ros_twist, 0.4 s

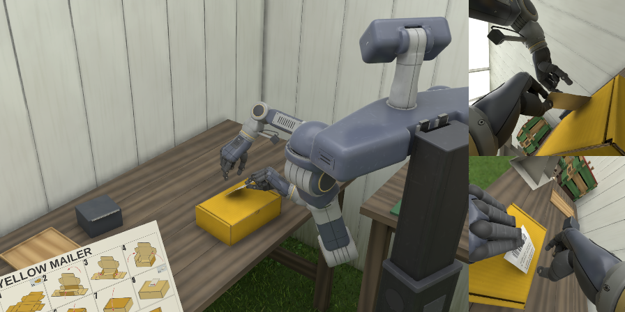R 592 121 954, 14 3 -99, -14 99 2, 26, tips 15 18 125, 15 75 126, 6 43 74, -10 40 66, -21 39 60. L 518 102 950, 57 72 -39, -46 -12 -88, 0, tips 15 -41 124, 16 -53 125, 6 -44 66, -10 -42 59, -21 -41 53. Base. Camera -716 907 1904, 74 -45 -50, -52 -86 0

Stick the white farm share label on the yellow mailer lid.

right_twist: {linear: {x: -0.060, y: -0.016, z: -0.079}, angular: {x: 0.00, y: 0.00, z: 0.00}}
right_gripper: {position: 0.026}
right_thumb: {thumb_x: 0.000, thumb_y: 0.000, thumb_z: 0.000}
right_index: {index_x: 0.000, index_y: 0.000, index_z: 0.000}
right_middle: {middle_x: 0.000, middle_y: 0.000, middle_z: 0.000}
right_ring: {ring_x: 0.000, ring_y: 0.000, ring_z: 0.000}
right_little: {little_x: 0.000, little_y: 0.000, little_z: 0.000}
left_twist: {linear: {x: -0.041, y: -0.012, z: -0.083}, angular: {x: 0.00, y: 0.00, z: 0.00}}
left_gripper: {position: 0.000}
left_thumb: {thumb_x: 0.000, thumb_y: 0.000, thumb_z: 0.000}
left_index: {index_x: 0.000, index_y: 0.000, index_z: 0.000}
left_middle: {middle_x: 0.000, middle_y: 0.000, middle_z: 0.000}
left_ring: {ring_x: 0.000, ring_y: 0.000, ring_z: 0.000}
left_little: {little_x: 0.000, little_y: 0.000, little_z: 0.000}
cmd_vel: {linear: {x: 0.000, y: 0.000}, angular: {z: 0.000}}
